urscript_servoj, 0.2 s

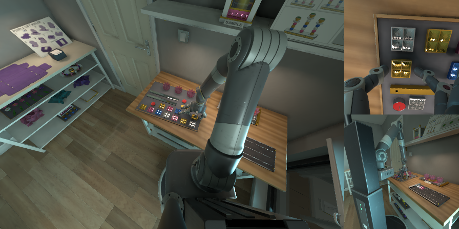R joints 13 34 11 125 -22 26 -65, 488 -25 31, 0 1 -100, 37 93 1, 57, tips 0 -42 176, 30 124 157, 0 39 178, -30 122 159. Torso joints 770. Camera 9 157 825, 53 0 -85, 1 -100 0
servoj([0.2349, 0.5886, 0.1914, 2.1811, -0.3775, 0.4494, -1.1336])
rq_move(159)
set_thumb([0.000, -0.042, 0.176])
set_index([0.030, 0.124, 0.157])
set_middle([0.000, 0.039, 0.178])
set_ring([-0.030, 0.122, 0.159])
set_torso([0.770])

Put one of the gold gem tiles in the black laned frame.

servoj([0.2354, 0.5884, 0.1917, 2.1816, -0.3771, 0.4482, -1.1337])
rq_move(174)
set_thumb([0.000, -0.038, 0.176])
set_middle([0.000, 0.035, 0.178])
set_ring([-0.030, 0.126, 0.156])
